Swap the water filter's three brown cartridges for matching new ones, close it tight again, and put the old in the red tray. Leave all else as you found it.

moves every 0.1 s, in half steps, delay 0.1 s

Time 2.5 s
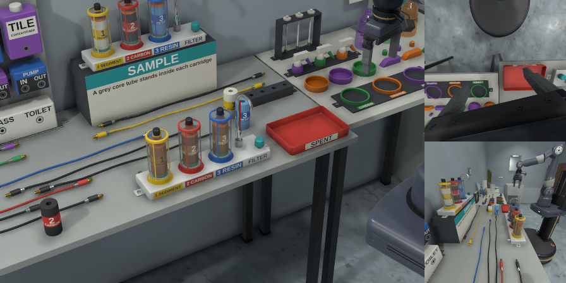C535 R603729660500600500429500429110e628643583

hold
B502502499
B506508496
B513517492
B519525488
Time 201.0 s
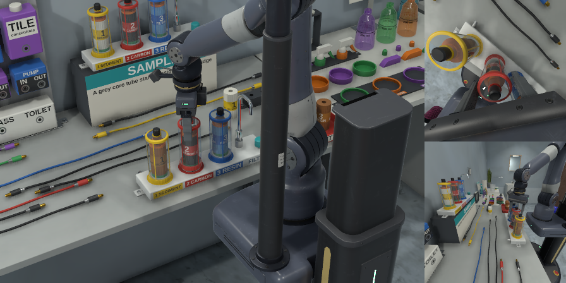C535 R479754621500600500497500600067e535643583

R503498499500388500500
R500500500500388500500
R500500500498388499500
R502500501498388499500
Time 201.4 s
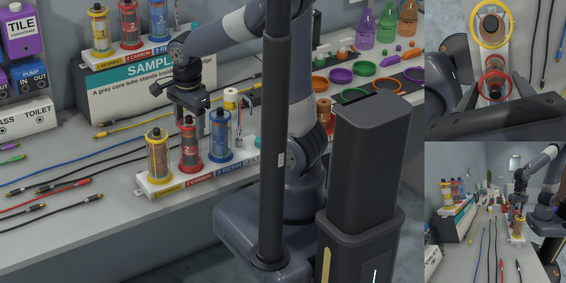C535 R479754621500600500424500565067e535643583

R502500501500388500500
R502500501500390500500
R500498500500390500500
R500498500500388500500
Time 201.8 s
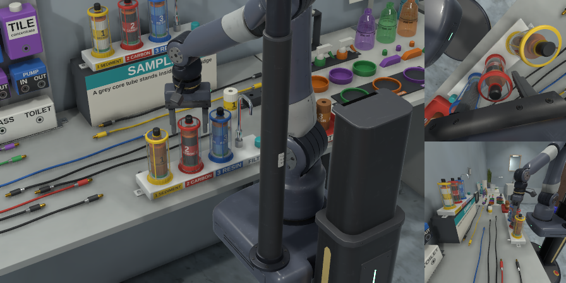C535 R479754621500600500401500486067e535643583

R503500499500388500500
R503500499500388500500
R502500501500388500500
R500500500500388500500
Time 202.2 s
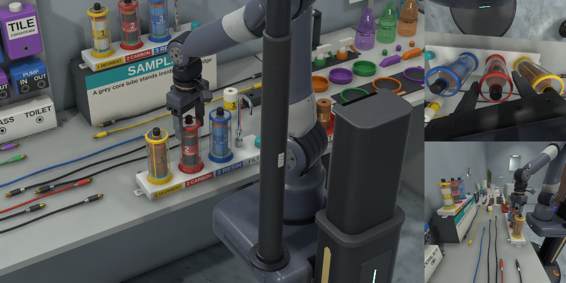C535 R479754621500600500445500416067e535643582

R500500500500388500500
R502498501500388500500
R502498501500392500500
R502500501500408500500
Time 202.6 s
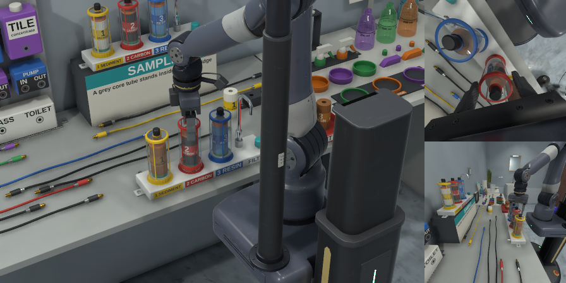C535 R479754621500600500527500404067e535643583

R500500500500430500460
R500500500500460500460
R503500499500486500460
R502500501502498501460
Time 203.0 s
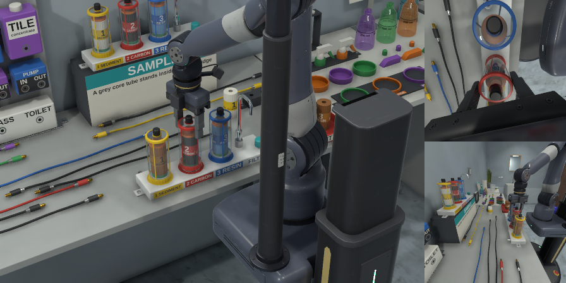C535 R479754620500600500572500431058e535643583

R502500501500502500490
R502500501500502500490
R502500501502500501490
hold
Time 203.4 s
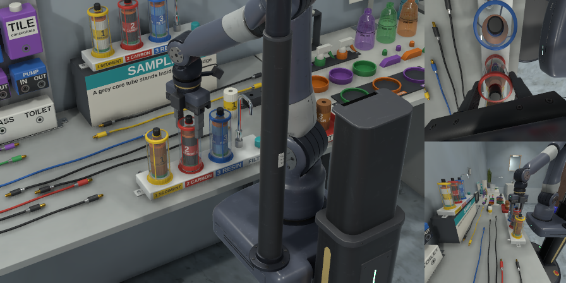C535 R479754620500600500573500431057e535643583

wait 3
R502500501500528500500
R502500501500560500500
R502500501500586500500
R502500501500602500500
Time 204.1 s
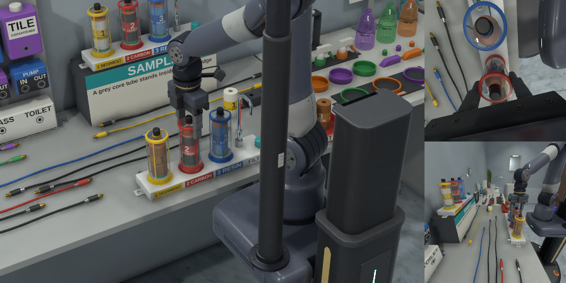C535 R479754620500600500556500417057e535643583

R502500501500610500500
R502500501500610500500
R502500501500612500500
R502500501500612500500
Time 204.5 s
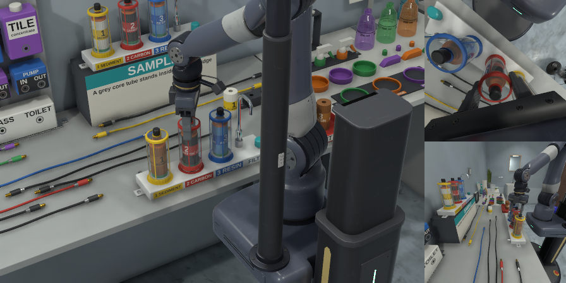C535 R479754620500600500479500402057e535643583

R502500501500612500500
R502500501500612500500
R502500501500612500500
R502500501500612500500
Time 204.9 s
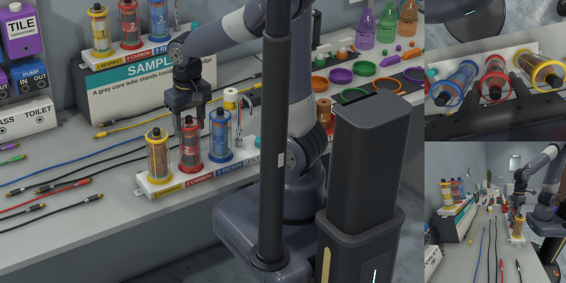C535 R479754620500600500413500451057e535643583

R502500501500610500500
R502500501500612500500
R502500501500612500500
R502500501500612500500
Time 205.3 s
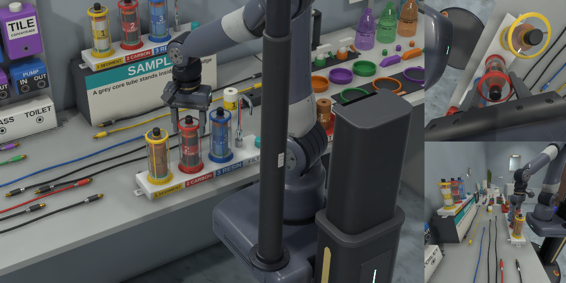C535 R479754620500600500406500533057e535643583

R502500501500612500500
R502500501500612500500
R502500501500612500500
R502500501500610500500
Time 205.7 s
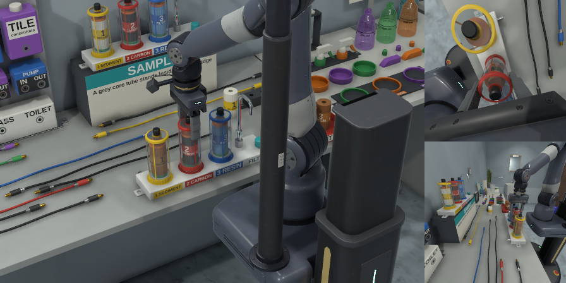C535 R479754620500600500462500593057e535643583

R502500501500592500500
R502500501500572500510
R502500501500540500500
R502500501500512500500
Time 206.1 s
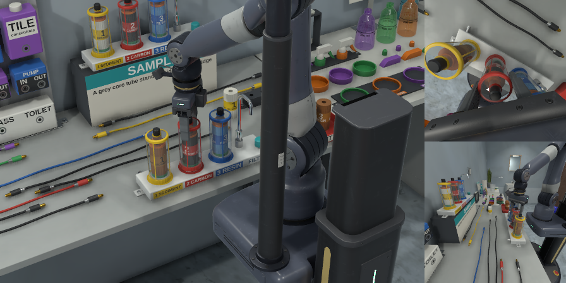C535 R479754620500600500531500595057e534643583

R502498501500502500500
R502498501500496500500
R502500501500472500500
R503500499500442500500
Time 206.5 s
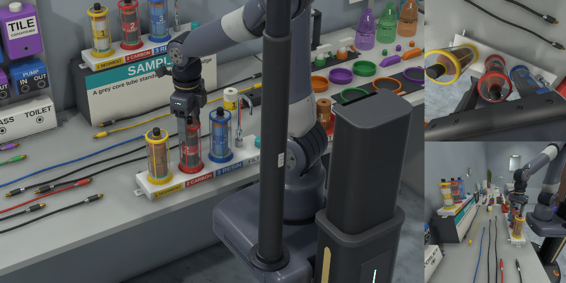C535 R479754621500600500535500594067e534643583

R501500498500416500500
R500498500500398500500
R502500501500392500500
R502500501500388500500
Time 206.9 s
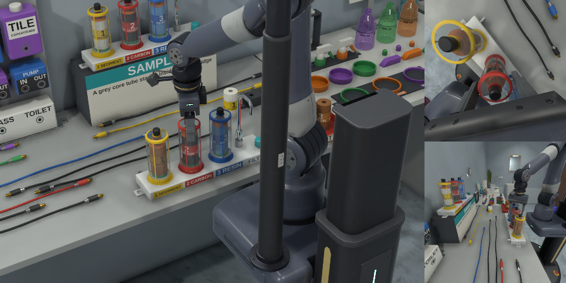C535 R479754621501600500477500597067e534643583

R502500501500388500500
R500498500500388500500
R502498501500388500500
R502500501500388500500
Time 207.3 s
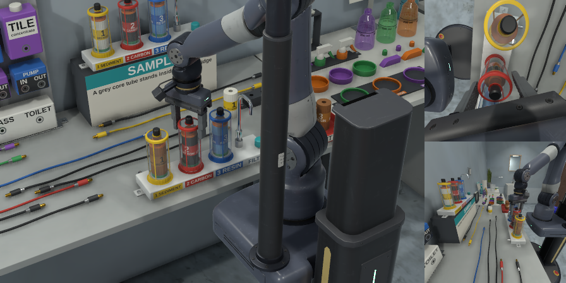C535 R479754621500600500412500547067e535643583

R502500501498388499500
R500500500498388499500
R500500500500388500500
R503500499500388500500
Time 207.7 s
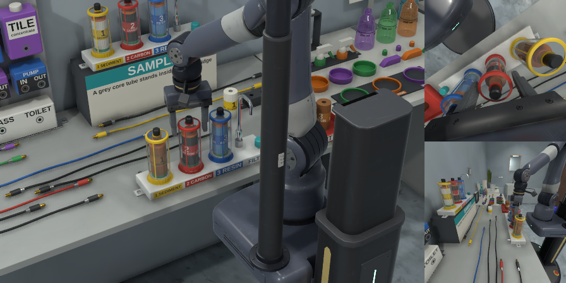C535 R479754621500600500406500465067e534643583

R503498499500390500500
R500498500500388500500
R500500500500388500500
R502500501500388500500
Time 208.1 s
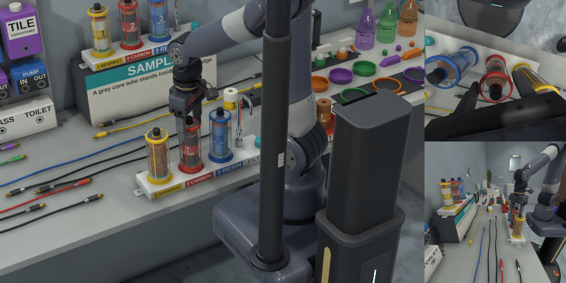C535 R479754621500600500464500407067e535643583

R502500501500388500500
R502498501500392500500
R500498500500408500500
R500500500500430500460
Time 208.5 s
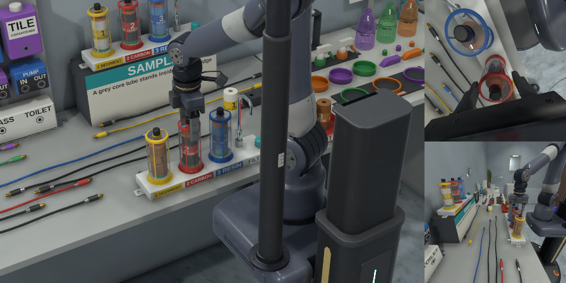C535 R479754621500600500546500411067e535643583

R502500501500460500460
R502500501500486500460
R502498501502498501460
R502500501500506500490
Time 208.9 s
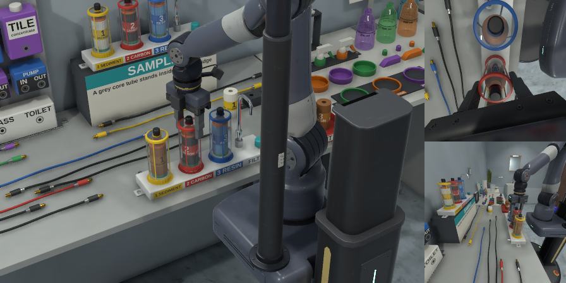C535 R479754621500600500573500432057e535643583

R502500501500530500490
R502500501502556501490
R502500501500584500500
R502500501500604500500
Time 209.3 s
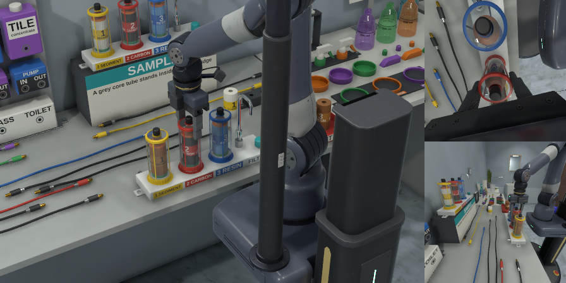C535 R479754621500600500556500417057e535643583

R502500501502610501500
R502500501502612501500
R501500503500610500500
R501500503500610500500
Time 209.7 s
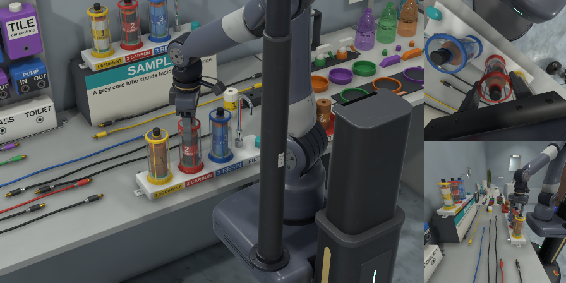C535 R479754620500600500478500402057e535643583

R501500503502612501500
R501500503500612500500
R501500503500612500500
R501500503500612500500
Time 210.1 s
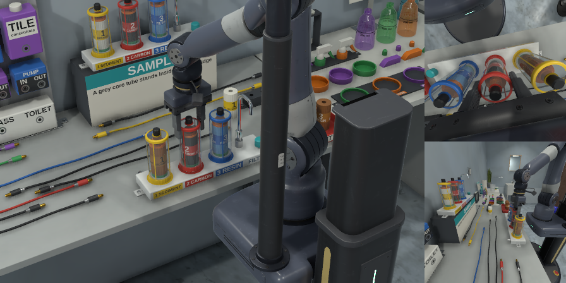C535 R479754620500600500413500451057e534643583

R501500503500612500500
R502500504500610500500
R503500502500612500500
R503500502500612500500
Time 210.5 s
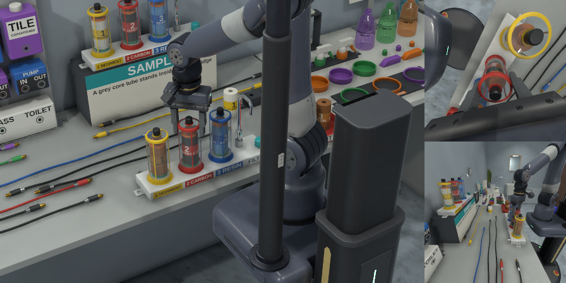C535 R479755620500600500406500533057e534643583

R503500502500612500500
R503500502500610500500
R503500502500612500500
R503500502500610500500
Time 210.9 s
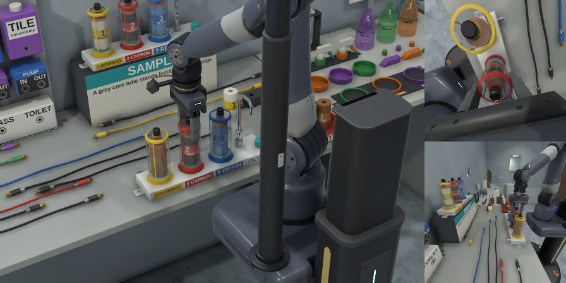C535 R479755620500600500462500593057e534643583

R503500502500592500500
R503500502500572500500
R503500502500540500500
R503498502500514500500
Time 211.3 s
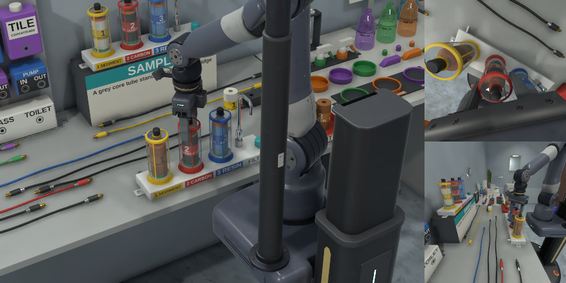C535 R479755620500600500531500595057e534643583

hold
hold
R502500501500500500500
hold
hold
hold
R502500501500500500500
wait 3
R502500501500500500510
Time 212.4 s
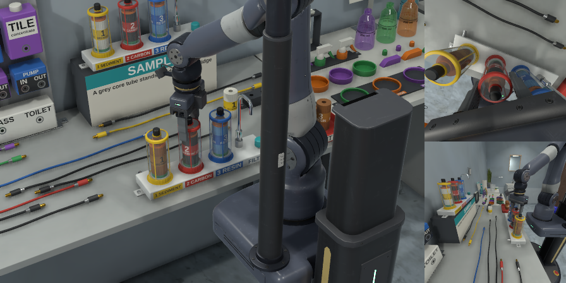C535 R478755620500600500537500593057e534643583

hold
hold
hold
hold
R502498501500480500500
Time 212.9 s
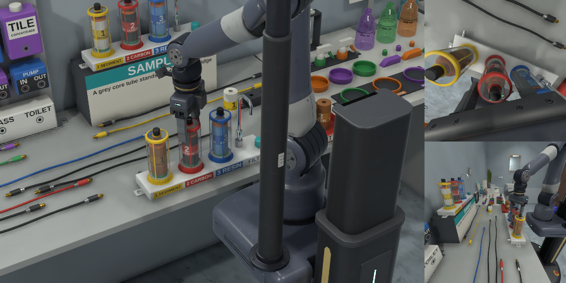C535 R479755621500600500537500593067e534643583

R503498499500454500500
R503498499500428500500
R502500501500406500500
R502500501500396500500
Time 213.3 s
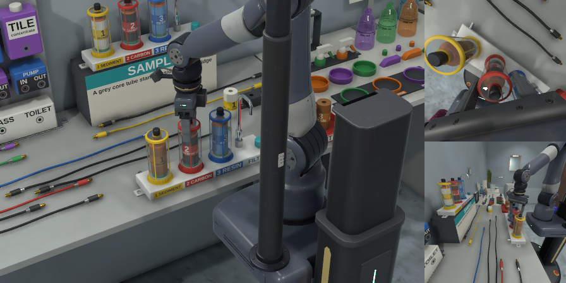C535 R479755621500600500506500600067e534643583

R500500500500394500500
R500498500500392500500
R502498501500392500500
R502500501500392500500
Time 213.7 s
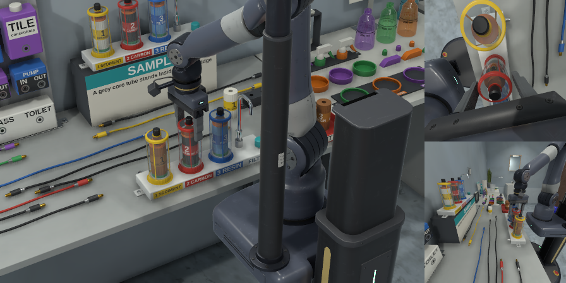C535 R479755621500600500432500573067e534643583

R502500501500390500500
R500500500500392500500
R500500500500392500500
R502500501500392500500
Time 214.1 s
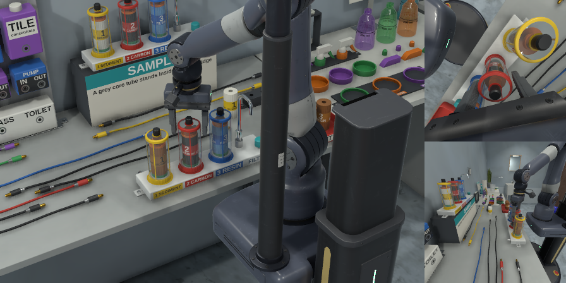C535 R479755621500600500400500500067e534643583

R503498499500392500500
R503498499501392498500
R500500500501392498500
R500500500500390500500
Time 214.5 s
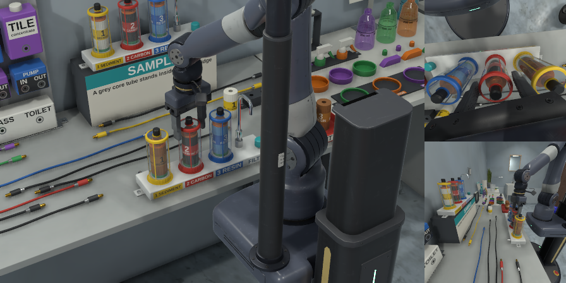C535 R479755621500600501432500427067e535643583

R502500501500390500500
R502498501500392500500
R502498501500392500500
R502500501500392500500
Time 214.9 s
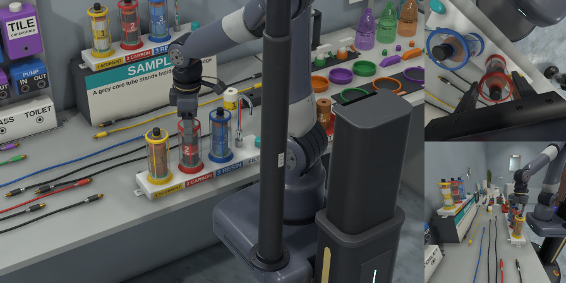C535 R479755621500600500508500400067e535643583

R500500500501392498500
R500500500501392498500
R502500501500392500500
R503500499500404500500
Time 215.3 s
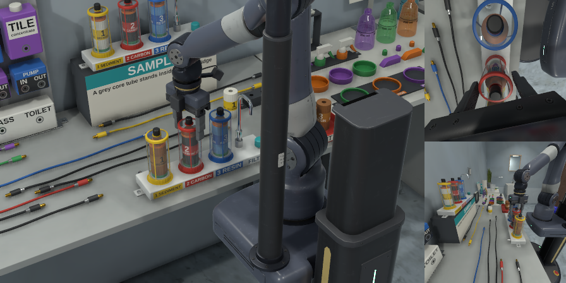C535 R479755621500600500579500438067e534643583

R501498498500420500460
R500498500500448500460
R502500501500480500460
R502500501500496500460
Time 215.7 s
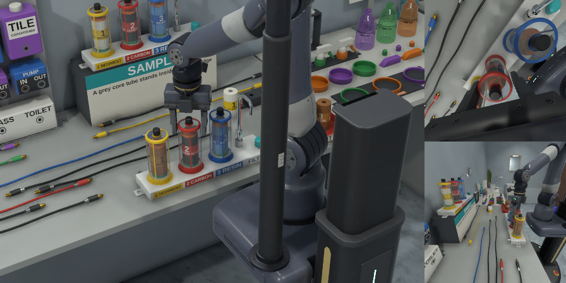C535 R479755620500600500600500492058e534643583

R502500501500500500490
R502500501500518500490
R502500501500546500490
R502500501500574500500
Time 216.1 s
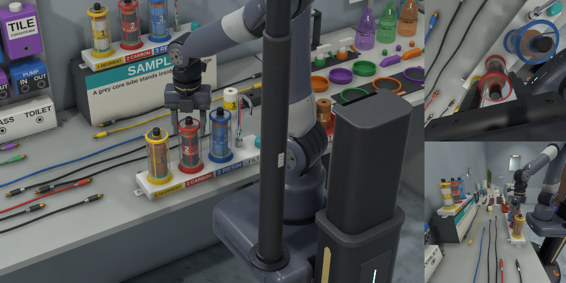C535 R479755620500600500599500489056e534643583

R502500501500596500500
R502500501500608500500
R502500501500612500500
R502500501500612500500
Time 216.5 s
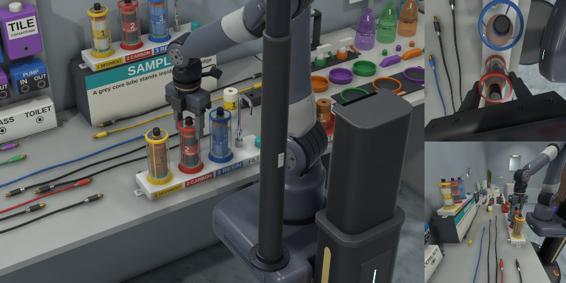C535 R479755620500600500571500429056e534643583

R502500501500610500500
R502500501500612500500
R502500501502612501500
R502500501502612501500
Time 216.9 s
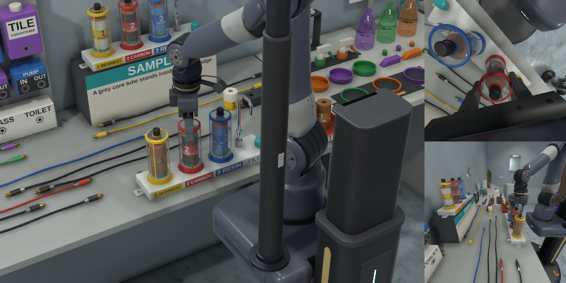C535 R479755620500600500494500400056e534643583

R501500503502612501500
R501500503502612501500
R501500503502612501500
R501500503502610501500
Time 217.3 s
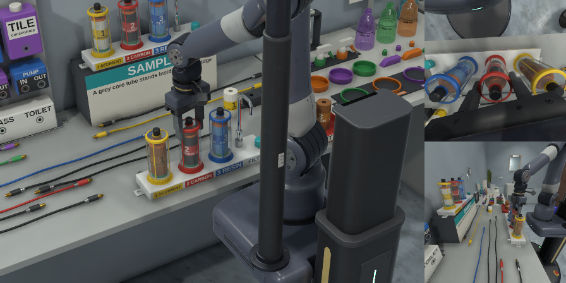C535 R479755620500600500421500439056e534643583

R502500501502612501500
R502500501502612501500
R502500501502612501500
R502500501503612499500
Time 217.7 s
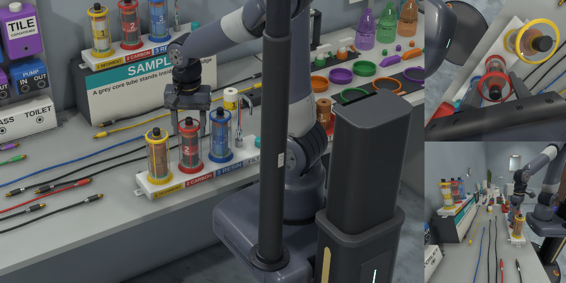C535 R479755620500600499402500519056e534643583

R502500501501610498500
R502500501501600498500
R502500501501582498500
R502500501501552498500
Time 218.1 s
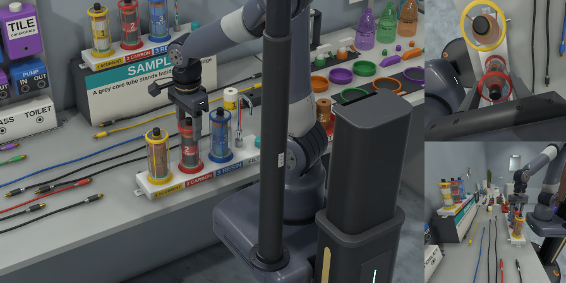C535 R479755620500600499446501584056e534643583

R502500501501522498500
R502500501501506498500
hold
hold
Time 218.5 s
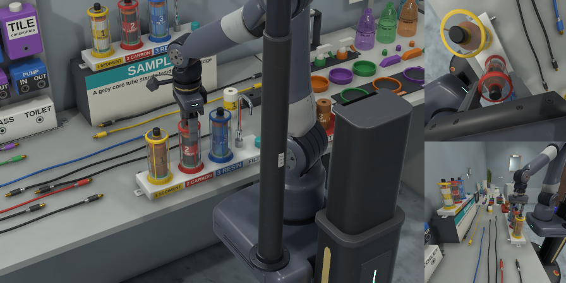C535 R479755620500600499467501594056e534643583

R502500501501512498500
R502500501501526498500
R502500501501534498500
R502500501501534498500
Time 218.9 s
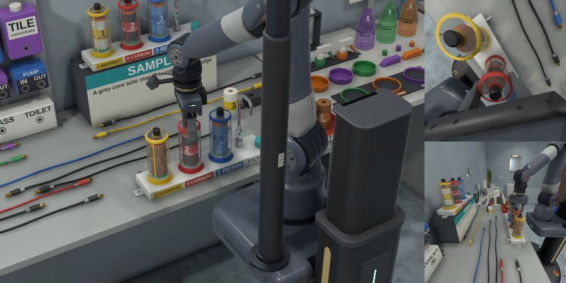C535 R479755620500600499479501598056e534643583

R502500501501528498500
R502500501501522498500
R502500501500518500500
hold
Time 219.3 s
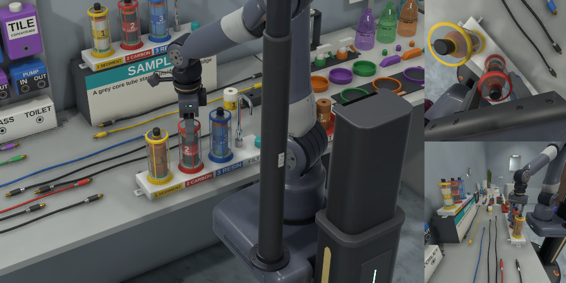C535 R479755620501600500493500600056e534643583

hold
R502500501500512500518
hold
hold
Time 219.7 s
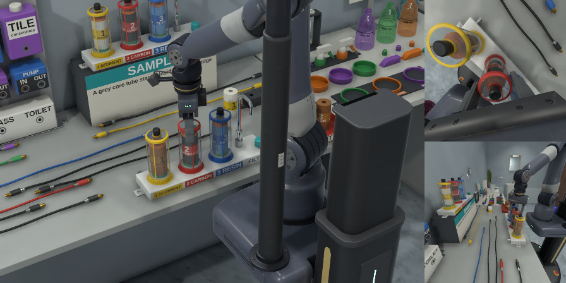C535 R479755620501600500496500600066e534643583

hold
R500496500
R500484500
R500468500
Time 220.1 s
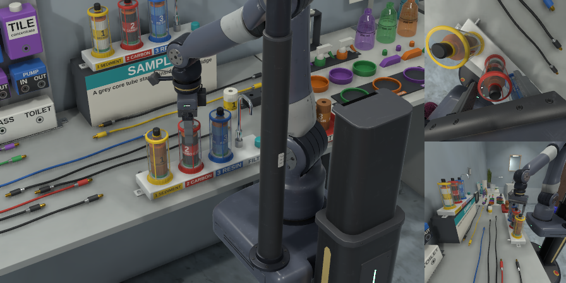C535 R479754621501600500499500600074e534643583

R498444499
R490428494500502500500
R468438483500508500500
R445460471500512500500
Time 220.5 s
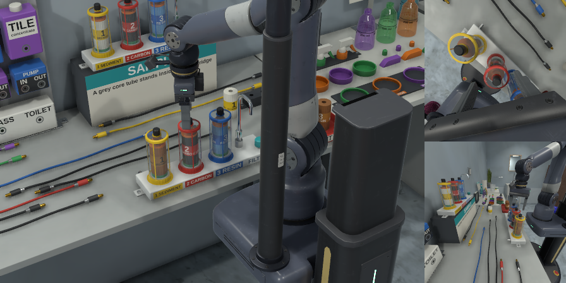C535 R477742619500600500500500600074e539643579

R431484464500516500500
R429498463499516502500
R445504471499512502500
R467502482499508502500
